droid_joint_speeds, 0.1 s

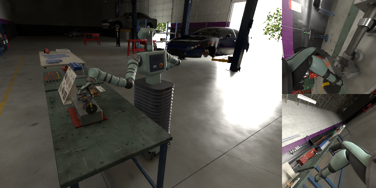R joints -6 73 -24 111 23 35 98, 402 -275 149, 21 98 -5, 98 -20 9, 81, tips 13 -10 103, 18 89 104, 3 90 105. L joints -36 40 78 94 55 -102 37, -57 788 186, -45 9 -89, -21 -98 0, 73, tips 13 7 104, 18 -79 105, 4 -79 105. Torso joints 228. Base. Camera -1099 1230 666, 66 -64 -38, -69 -72 2

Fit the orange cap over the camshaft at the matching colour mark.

[0.00, 0.00, 0.00, 0.00, 0.00, 0.00, 0.00, 0.00, 0.000, 0.000, 0.000, 0.000, 0.000, 0.000, 0.000, 0.000, 0.000, 0.03, -0.03, -0.05, -0.02, -0.07, 0.07, -0.02, 0.27, 0.000, 0.000, 0.000, 0.000, 0.000, 0.000, 0.000, 0.000, 0.000, 0.000, 0.000, 0.000, 0.00]
